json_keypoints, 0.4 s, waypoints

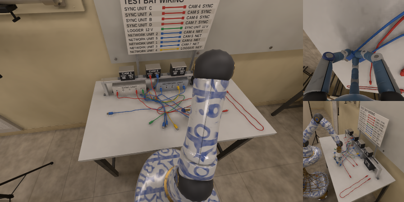R 386 -210 832, -16 -15 -98, 80 -60 -4, 9, tips 0 -15 146, 8 8 143, -5 10 143. Base. Head -8 50. Camera 17 140 1524, 64 -9 -77, -14 -99 0
{"arm": {"points": [404.5, -192.6, 948.8, 374.2, -201.7, 832.2, 397.4, -218.9, 831.1], "thumb": [0.0, -14.9, 146.3], "index": [8.3, 7.8, 143.3], "middle": [-5.3, 9.6, 143.5]}, "base": [0.0, 0.0, 0.000], "head": [-0.140, 0.872]}

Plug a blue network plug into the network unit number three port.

{"arm": {"points": [399.8, -178.4, 981.0, 376.4, -197.7, 864.5, 395.0, -204.9, 863.7], "thumb": [0.0, 1.2, 138.2], "index": [-2.7, -1.2, 136.3], "middle": [4.7, -2.4, 135.5]}, "base": [-0.1, 0.0, 0.000]}
